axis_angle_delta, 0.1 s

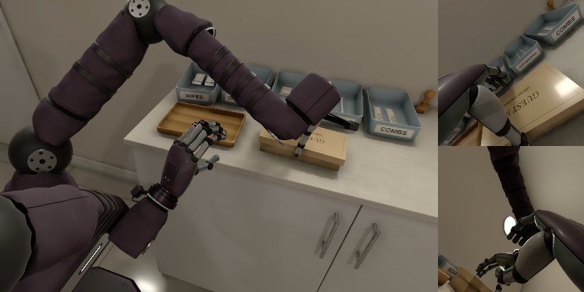R 389 357 107, 48 87 -9, -7 14 99, 59, tips 15 5 139, 21 79 140, 4 80 140, -12 80 135, -28 83 121. L 579 541 61, -8 25 -97, -8 -97 -24, 114, tips 14 28 136, 21 -115 138, 4 -114 137, -13 -117 132, -27 -104 122. Camera 555 -124 516, -24 74 -63, 95 33 2

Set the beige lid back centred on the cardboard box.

right position: 0.0 0.0 0.0; thumb: 0.0 0.0 0.0; index: 0.0 -0.1 0.0; middle: 0.0 0.0 0.0; ring: 0.0 0.0 0.0; little: 0.0 0.0 0.0
left position: 0.2 -0.8 6.8; rotation: 0.19 0.90 0.39 0.1; gripper: 11.4; thumb: -0.2 1.5 -1.0; index: 0.0 -1.2 -0.9; middle: 0.0 -1.1 -0.8; ring: 0.0 -0.9 -0.7; little: -0.2 -1.7 -1.0
